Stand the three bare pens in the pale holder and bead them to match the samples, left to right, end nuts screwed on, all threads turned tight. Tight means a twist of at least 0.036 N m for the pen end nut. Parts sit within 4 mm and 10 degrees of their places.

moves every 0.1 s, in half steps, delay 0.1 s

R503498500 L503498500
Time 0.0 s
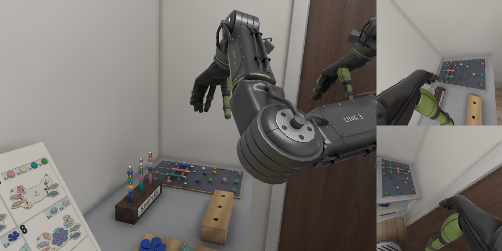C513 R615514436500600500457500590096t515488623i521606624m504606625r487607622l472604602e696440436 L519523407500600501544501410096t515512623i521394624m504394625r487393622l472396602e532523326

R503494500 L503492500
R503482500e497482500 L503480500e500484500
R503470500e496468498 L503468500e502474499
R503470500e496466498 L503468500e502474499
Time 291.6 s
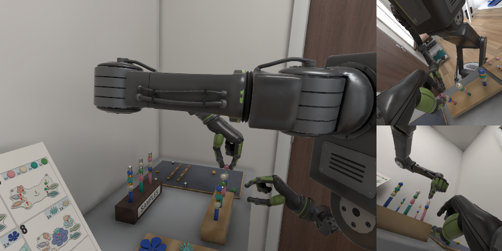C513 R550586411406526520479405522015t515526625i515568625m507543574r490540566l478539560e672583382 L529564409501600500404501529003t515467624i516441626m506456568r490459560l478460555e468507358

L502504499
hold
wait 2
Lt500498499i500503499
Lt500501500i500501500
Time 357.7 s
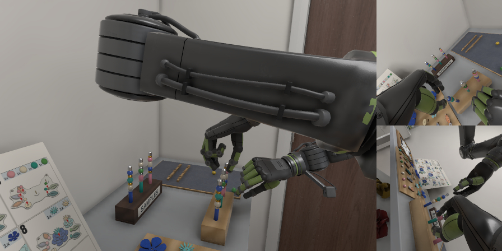C513 R540578393433572517434451443015t515526625i515568625m507543574r490540566l478539560e656526390 L521553380501600500592499461021t515472625i524436626m507436626r490459566l479461559e486495322

R493496473533482501500 L502496496500406503500e558438559
R493498473531482502500 L503494498498424501500e546460543
R491500474531482505500 L502496499498444501500e531478529
R490502473530482508500 L502498499500470500500
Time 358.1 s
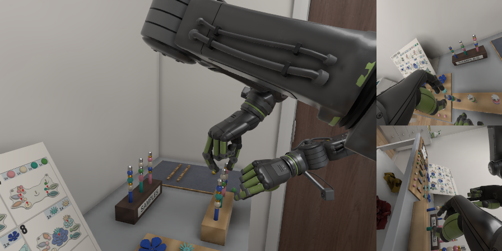C513 R537577388430567525443468425015t515526625i515568625m507543574r490540566l478539560e652522390 L521553380500600500597500526021t515472625i524436626m507436626r490459566l479461559e498482334

R492502471530482508500 L503498498500490500500
R494502475530482511500
R495502476529482513500
R495504476527482517500
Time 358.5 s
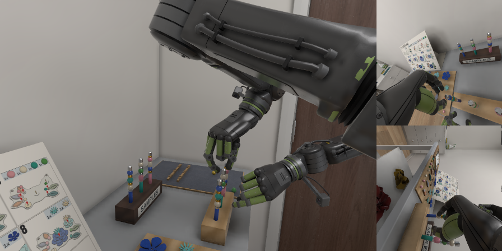C513 R535578382423556529455484412015t515526625i515568625m507543574r490540566l478539560e650524389 L521553380500600500592500540021t515472625i524436626m507436626r490459566l479461559e499481336

R494504477526482518500
R494504482521486515500 L502498499
R497502485515490511500
R500500493507494507500
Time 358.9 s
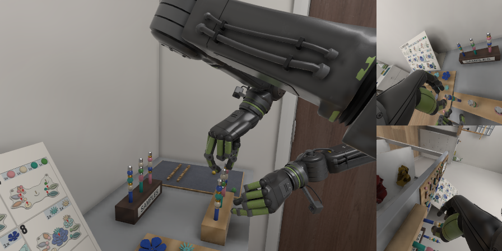C513 R533578378414542528467497406015t515526625i515568625m507543574r490540566l478539560e651531388 L521552380500600499592500539021t515472625i524436626m507436626r490459566l479461559e500481336

hold
hold
R503498498
hold
hold
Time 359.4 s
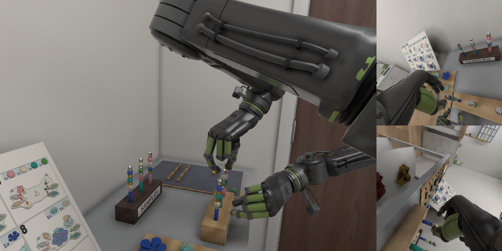C513 R532579377411537527471500404015t515526625i515568625m507543574r490540566l478539560e651533387 L521553380500600499592500539021t515472625i524436626m507436626r490459566l479461559e499481336

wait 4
R503496500
hold
hold
R503498498
hold
R502498499
R484506505
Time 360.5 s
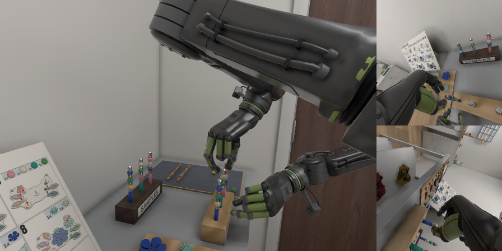C513 R532579377411538527471500404015t515526625i515568625m507543574r490540566l478539560e651533387 L521553380500600499592500539021t515472625i524436626m507436626r490459566l479461559e499481336

R463516510
R453520510
R455520510500502500500
R473510507
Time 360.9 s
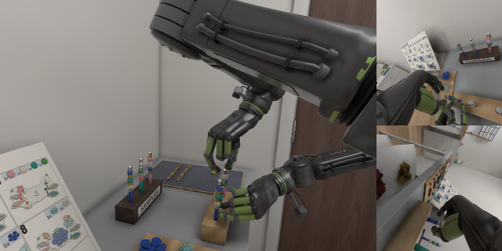C513 R524583380411538527471500404015t515526625i515568625m507543574r490540566l478539560e644536384 L521553380500600499592500539021t515472625i524436626m507436626r490459566l479461559e499481336

hold
hold
hold
Rt500507500i500495500
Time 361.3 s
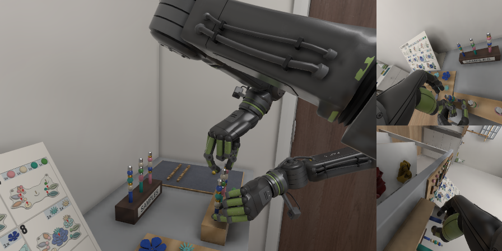C513 R522584380411537527470500405015t515526625i515568625m507543574r490540566l478539560e640537383 L521553380500600499592500539021t515472625i524436626m507436626r490459566l479461559e500481336

R500498497
Ri500495500
Rt500506500i500494500
Rt500505500i500494500
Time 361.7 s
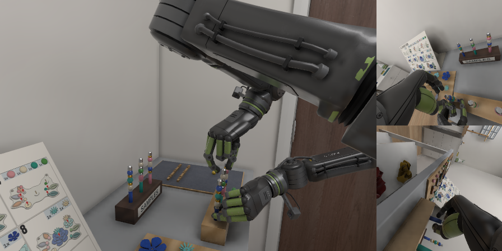C513 R521584380412538528470500405006t515532625i515563626m507543574r490540566l478539560e640537383 L521553380500600499592500539021t515472625i524436626m507436626r490459566l479461559e499481336

Rt500505500i501494500
Rt500506500i501494500
Rt501505498i501495498
Rt501510496i501490496m500500497r500501498l500500498
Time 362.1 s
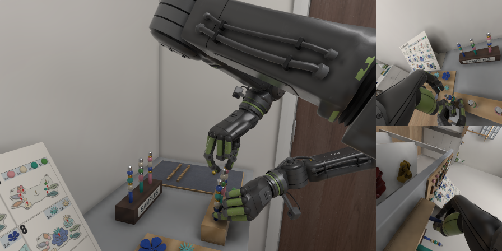C513 R521584380411537528470500405000t515536626i516558627m507543574r490540566l478539560e640537383 L521553380500600499592500539021t515472625i524436626m507436626r490459566l479461559e499481336

Rt502515494i503485494r500500497l501500497
Rm500500497
Rm500500497r500500497l501501497
Rm500500497r500500497
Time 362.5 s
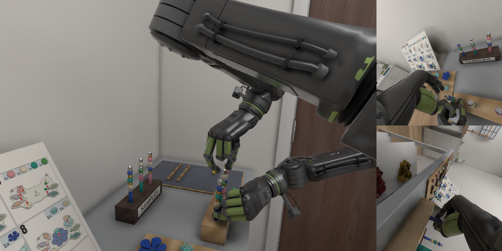C513 R521584380411537528470500405000t515537624i517557626m507543571r490540563l479539557e640537383 L521553380500600499592500539021t515472625i524436626m507436626r490459566l479461559e499481336

Rm500500497l500500498
Rm500500497r500500497l500500498
L503500498
Rm500500497r500501497l500501498 L502514496
L501530494
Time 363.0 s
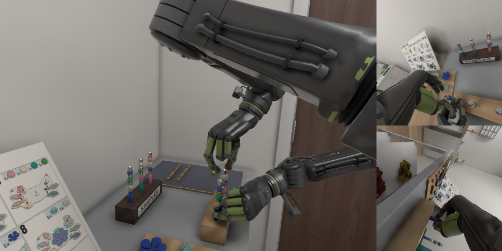C513 R521584380411537528470500405000t515537624i517557626m507544567r490540559l479540554e640537383 L521553380500600499592500539021t515472625i524436626m507436626r490459566l479461559e500481336

L500532497
Rm500501498r500501499l500501498 L502528499
L503520498
L503512498
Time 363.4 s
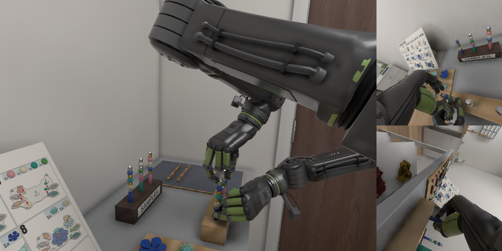C513 R521584380411537528470500405000t515537624i517557626m507544564r490541557l478541552e640537383 L521560380500600499592500539021t515472625i524436626m507436626r490459566l479461559e499485338

Rt502515495r499501499 L503504498
hold
hold
Lt500493500i500507500m500505500
L503496500m500506500
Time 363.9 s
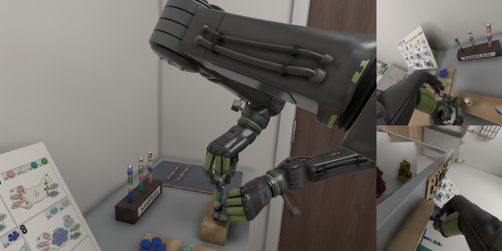C513 R521584380411537528470500405000t515537624i517557626m507545563r490542556l478542551e640537383 L521562379500600499592500539021t515472625i524436626m507436626r490459566l479461559e499486338

Lt500493499i499507499
Lt500493499i499507499m500501499
Li500506499
Lt500496500i500505500
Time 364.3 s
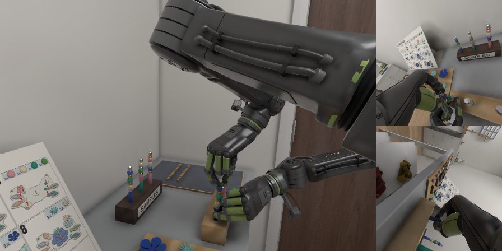C513 R521584380411537528470500405000t515537624i517557626m507545563r490542556l478542551e640537383 L521561380500600499592500539007t515464624i524444625m507440626r490459566l479461559e499486338

Lt500498499i500501499m500504499
L503498498500504500500t501494498i499501499m499506498r500500499l500500499
Rt503514495r500501499 L502498499500524500500t501490496i498503498m499508497r500500497l500500497e497492492
L503496500500548500500l501500497
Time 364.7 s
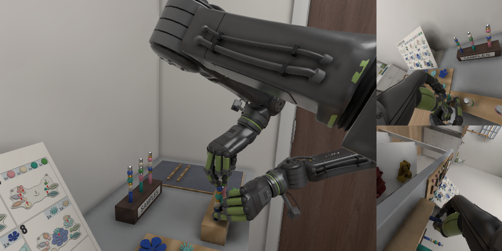C513 R521584380411537528470500405000t515537624i517557626m507545563r490542556l478542551e640537383 L521562380500600499592500538004t515462624i524446625m507440626r490459565l479461559e499486338

L503496500500574500500t501490496i499505498r500500497
L499496498499596498500r500500497l501499498e461496442
L499498498499606498500t500491497l500500498
L502498499500608497500i499502499m500507497r500500497l500500498e438544407
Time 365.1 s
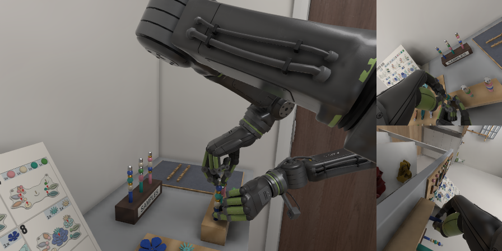C513 R521584381411537528470500405000t516537624i517557626m507545563r490543556l478542551e640537383 L521562380500600499600500496001t516460624i523448624m506441625r490460562l479461556e494484330

L502496499500608497500l500500498
L499498498500606500500t499491497i500501500r500499497l500499498
L499498498500600500500
L499498498502592499500
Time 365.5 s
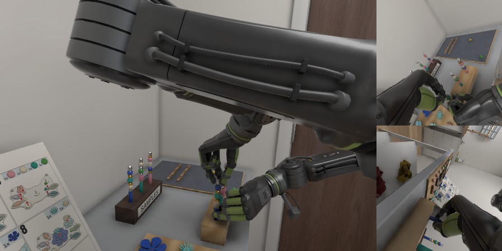C513 R521584381412537528470500405000t516537624i517557626m507545563r490543556l478542551e640537383 L520562380500600499557499418001t516461624i523449624m506441625r490459559l479460553e482493309

L499498498500584497500r500499498l500499499
L499498498499578498500
L500498500499574498500
L500498500500570497500t497491497r499499499l500499499
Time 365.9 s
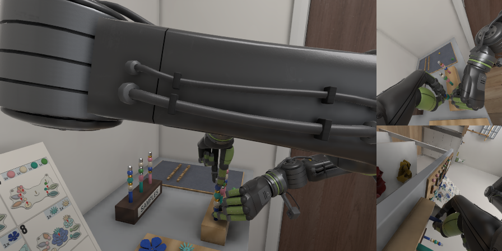C513 R521583381412537528470500405000t516536625i517557626m507545563r490543556l478542551e640537383 L520562380499600499495499400001t516461624i524449624m506441625r490458556l478459552e478500293

L500498500500568497500
L500498500498568497500
L503498500498572497500
L503498500499578496500
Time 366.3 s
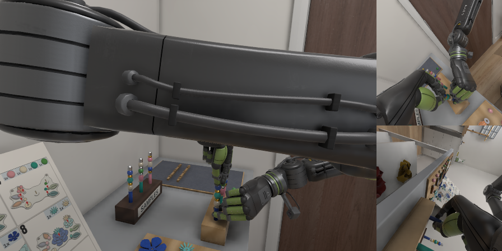C513 R521583381412537528470500405000t516536625i517557626m507545563r490543556l478542551e640537383 L519561380499600499445499416001t516461624i524449624m506441625r490457556l478458551e478501293

L503498500499584496500
L504498502498594497500
L504498502498602497500
L506498501498606497500
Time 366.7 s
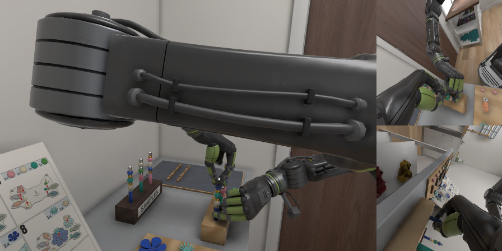C513 R521584381412537528470500405000t516536625i517557626m507545563r490543556l478542551e640537383 L519562380499600500406499465001t516461624i524449625m506441625r490457556l478458551e479501304

L506496501498610497500e537494602
L506496501496610498500
L507496500497608500500
L507496500497608500500e547498579
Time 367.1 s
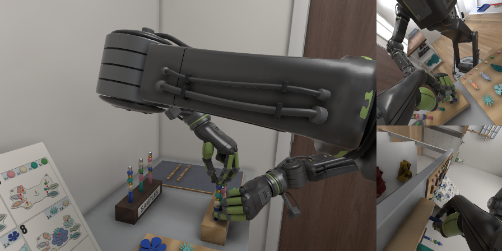C513 R521584381412537528470500405000t516536625i517557626m507545563r490543556l478542551e640537383 L519562381500600501406500535001t516460624i524449625m506441625r490457556l478458551e486500324

L507496500497606500500
L507496500497584500500
L506496498497558500500t497491497e525492531
Rt503516495 L503496498497530500500t496493498i499500500
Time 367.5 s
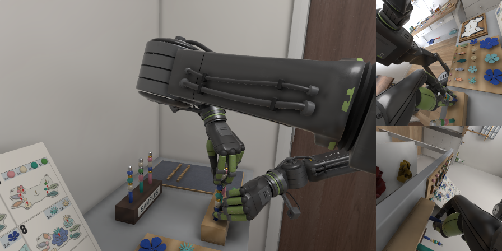C513 R521583381411537528470500405000t516536625i517557626m507545563r490543556l478542551e640537383 L519562381500600501464500593001t515460624i524449625m506440625r490457556l478458551e495500337

L504496499498510501500t497495498i500499500m500506498
hold
hold
L503496498500498500500t498496498m500506498
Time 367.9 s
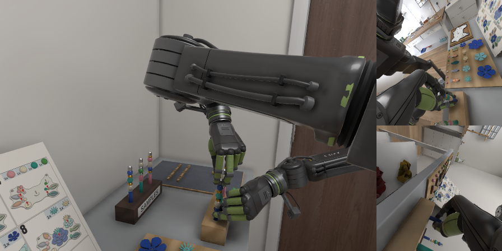C513 R521583381411537528470500405000t516536625i517557626m507545563r490543556l478542551e640537383 L520562381500600500477500597002t514460624i524448625m506440626r490457556l478458551e496499339

L503496498500496500500t499498500m500502499
L503496498500492500500t500501500i500499500m500499500
L503498498500486500500t500503500i500497500m500497500
L503498498500472500500t500505500i500495500m500495500
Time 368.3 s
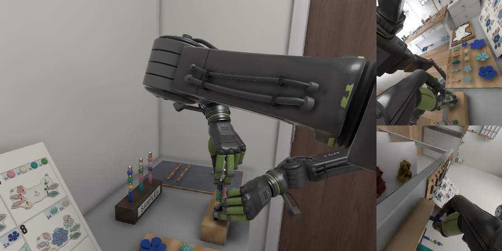C513 R521583381411537528470500405000t516536625i517557626m507545563r490543556l478542551e640537383 L520562381500600499473501596004t514461624i524447625m506438626r490457556l478458551e496499339

L503498498501456502500t501509500i501489500m500493499r500502503l500500502
L503498498501430502500i501488500m500496499r500502506l501502505
L502498496501406502500i500489500m500501499r500501505l500502503e465504449
L501498494501394502500i499496501m500503500r500500503l501502505
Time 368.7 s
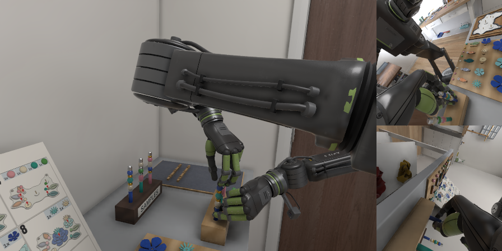C513 R521583381411537528470500405000t516537625i517557626m507545563r490543556l478542551e640537383 L520562381500600500435500576021t515470624i525436624m506432625r490459560l478459554e492500334

L501496494501394502500i499501501r500500502l500500503e458502422
L502496496501394502500
L502498496503392500500r500500502l500500502
L502498496503392500500i500501500r500500502e472502407
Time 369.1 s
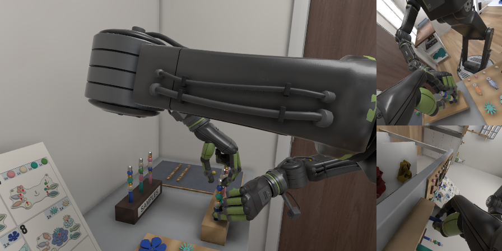C513 R521583380411537528470500405000t516537625i517557626m507545563r490543556l478542551e640537383 L519562381499600499400499506021t515471624i523435625m506435625r490459563l478460558e483501318

L502498496501394502500r500500502
L505496496503404500500r500500502l501500501
L505496496503414500500
L503498498501420502500
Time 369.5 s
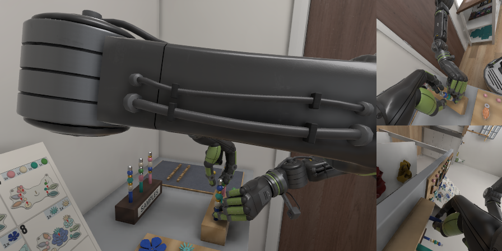C513 R521583380411537528470500405000t516537625i517557626m507545563r490543556l478542551e640537383 L519562380500600499423499436020t515471624i524435625m506435625r490459565l478460559e478502299

L504498499501426502500
L506498498501428502500
L506498498501426502500
L504496499501424502500e499508508
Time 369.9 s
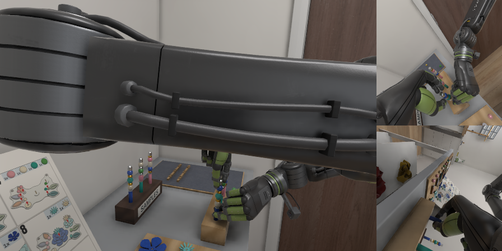C513 R521583380411537528470500405000t516537625i517557626m507545563r490543556l478542551e640537383 L520562380500600499463499407020t515471624i524435625m506435625r490459565l479460560e478503291

L503496500501420502500
L503496500501414502500
L503496500501408502500
L504496502501402502500
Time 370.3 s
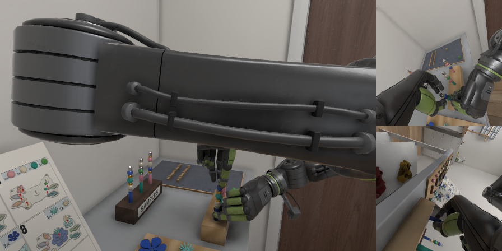C513 R521583380411537528470500405000t516537625i517557626m507545563r490543556l478542551e640537383 L520562380500600499530499405020t515471624i524435625m506435625r490459565l479460560e478503297

L504496502501396502500
L503498500501392502500e539480612
L503498500500392503500
L504498499497394502500e552474596
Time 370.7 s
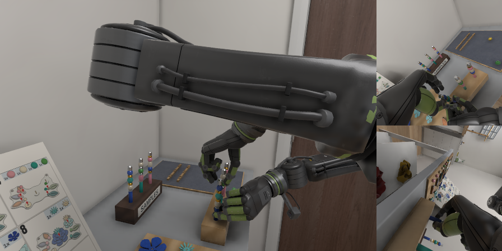C513 R521583380411537528470500405000t516537625i517557626m507545563r490543556l478542551e640537383 L520561381501600501589500454020t515471624i524435625m506435625r490459565l479460560e484499318

L503498498497392502500e557454582
L500496497500402503500e552452561
L502496499498426501500e539466541
L502496499498456501500e525480524
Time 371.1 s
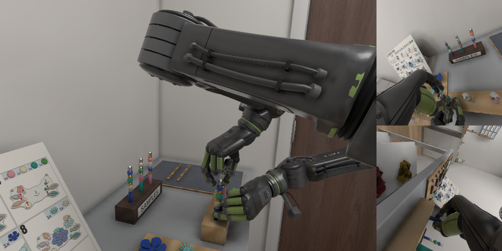C513 R521583381411537528470500405000t516537625i517557626m507545563r490543556l478542551e640537383 L520562381500600500597500526020t515471624i524435625m506435625r490459565l479460560e495492335

L502496499500482500500
L503496498500496500500
hold
L503498498
Lt500497501i500505500m500505500
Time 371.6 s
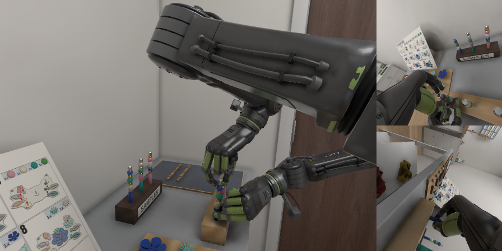C513 R521584380411537528470500405000t516537625i517557626m507545563r490543556l478542551e640537383 L520561381500600500592500539020t515471624i524435625m506435625r490459565l479460560e498489338

L507500493
L507500490t500496500i500505500m500505500
Lt500495500i500505500m500505500
Lt500495500i500505500m500505500
